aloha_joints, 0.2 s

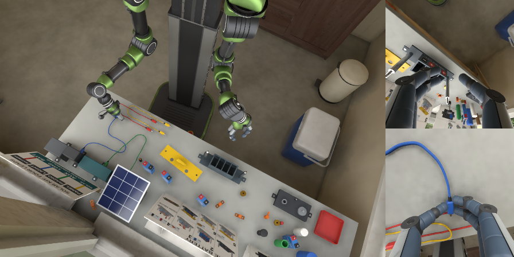R joints 19 -11 103 40 -93 96, 385 -250 776, -6 2 -100, -36 -93 0, 7, tips 0 -11 142, 12 13 145, -12 13 145. L joints 20 -18 135 -46 -105 -92, 322 399 941, 21 16 -96, -49 87 3, 34, tips 0 26 146, 12 -25 147, -12 -25 147. Torso joints 657. Base. Camera 842 241 2175, -36 -5 -93, -33 94 8
[0.345, -0.310, 2.360, -0.796, -1.829, -1.612, 0.27, 0.000, 0.026, 0.146, 0.012, -0.025, 0.147, -0.012, -0.025, 0.147, 0.330, -0.193, 1.801, 0.702, -1.622, 1.668, 0.06, 0.000, -0.011, 0.142, 0.012, 0.013, 0.145, -0.012, 0.013, 0.145, 0.657, 0.000, 0.000, 0.000]

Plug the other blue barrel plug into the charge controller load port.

[0.345, -0.310, 2.360, -0.796, -1.829, -1.612, 0.27, 0.000, 0.026, 0.146, 0.012, -0.025, 0.147, -0.012, -0.025, 0.147, 0.343, -0.192, 1.839, 0.704, -1.661, 1.684, 0.00, 0.000, 0.005, 0.134, 0.012, -0.002, 0.139, -0.012, -0.002, 0.139, 0.657, 0.000, 0.000, 0.000]
